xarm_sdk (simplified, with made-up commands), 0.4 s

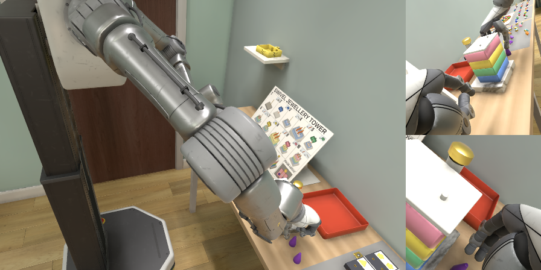R 538 -493 864, 0 0 -100, 100 0 0, 34, tips 15 26 134, 25 76 136, 7 76 135, -11 44 71. L 475 -142 909, -2 -24 -97, -59 78 -19, 0, tips 27 -85 102, 31 -119 131, 5 -44 71, -11 -41 63. Base. Camera 82 -842 1550, 30 76 -58, 94 -33 6
right.set_servo_cartesian([537.8, -493.4, 864.3, -179.8, -0.1, 90.1])
right.set_gripper_position(275)
right.move_thumb(14.5, 26.0, 134.0)
right.move_index(25.2, 75.7, 135.6)
right.move_middle(6.5, 75.8, 135.0)
right.move_ring(-10.7, 43.7, 71.0)
left.set_servo_cartesian([474.5, -142.0, 909.1, -169.1, -9.1, -144.6])
left.set_gripper_position(0)
left.move_thumb(27.2, -85.2, 102.0)
left.move_index(30.8, -118.8, 131.3)
left.move_middle(5.4, -43.8, 70.5)
left.move_ring(-10.6, -41.1, 63.5)
base.move(0.0, 0.0, 0.0)

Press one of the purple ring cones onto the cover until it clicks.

right.set_servo_cartesian([550.0, -494.7, 840.3, -179.8, 0.0, 90.2])
right.set_gripper_position(278)
right.move_thumb(14.4, 25.8, 134.0)
right.move_index(25.2, 75.9, 135.6)
right.move_middle(6.5, 75.9, 135.1)
right.move_ring(-10.7, 43.5, 70.9)
left.set_servo_cartesian([474.6, -142.1, 909.0, -169.1, -9.1, -144.6])
left.move_thumb(27.2, -85.5, 102.6)
left.move_middle(5.8, -43.5, 70.0)
left.move_ring(-10.5, -41.1, 63.4)
base.move(0.2, -0.1, 0.0)
